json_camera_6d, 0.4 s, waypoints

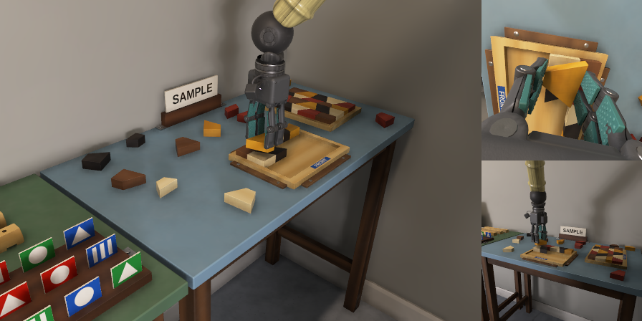R 54 -60 1044, -5 88 47, -66 -38 65, 49. Camera 530, 4 -87 -48
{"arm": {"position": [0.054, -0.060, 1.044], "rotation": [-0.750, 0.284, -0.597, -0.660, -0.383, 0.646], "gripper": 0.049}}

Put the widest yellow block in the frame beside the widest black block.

{"arm": {"position": [0.102, -0.077, 1.097], "rotation": [-0.659, 0.341, -0.670, -0.751, -0.345, 0.563], "gripper": 0.042}}
